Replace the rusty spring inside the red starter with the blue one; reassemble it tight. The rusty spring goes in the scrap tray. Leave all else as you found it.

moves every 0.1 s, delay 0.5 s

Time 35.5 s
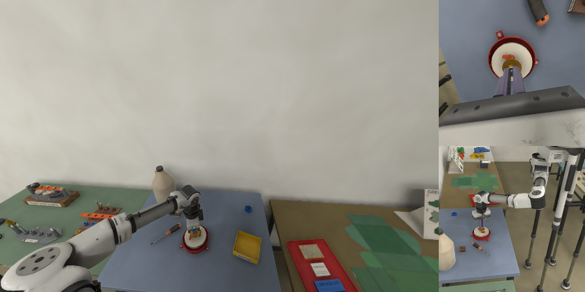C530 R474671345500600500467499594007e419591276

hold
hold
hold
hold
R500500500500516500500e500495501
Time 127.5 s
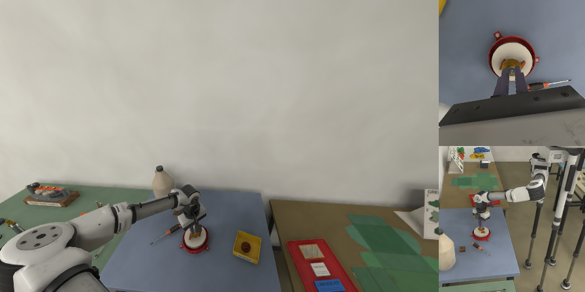C530 R474671345500600500430500429014e421579279

R500499500500441500500e500503500
R500500500500441500500
R499500500500441500500e501502501
R500501500500440500500
R500500500500440500500e499503498
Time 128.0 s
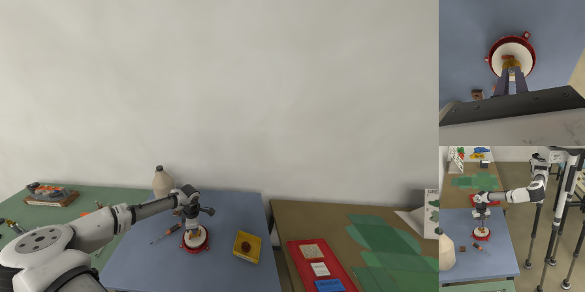C530 R474670345500600500525500403014e420580279

R500500499500441500500
R500500500499441500500e499503499
R500500500499441500500
R500500500500440500500
R500501500500440500500e498507498
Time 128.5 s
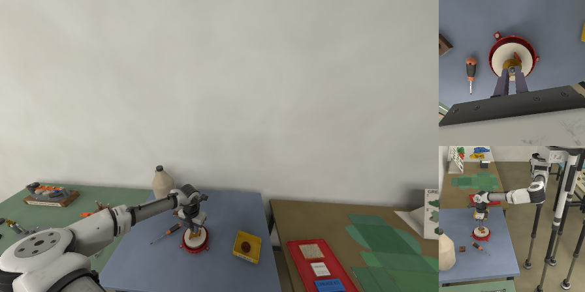C530 R474670345500600500596500472014e420582278

R500500500500441500500
R500500500500441500500e501504501
R500500500500441500500
R500499500500442500500e500506499
R500500500500448500500
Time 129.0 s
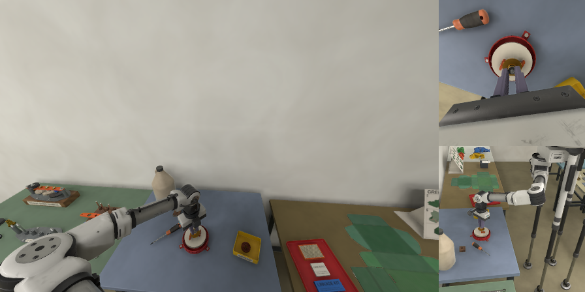C530 R474671345500600500572500569014e420586277

R500500500500457500500e500505499
R500500500500474500500
hold
R500500500500498500500
R500500500500500500486
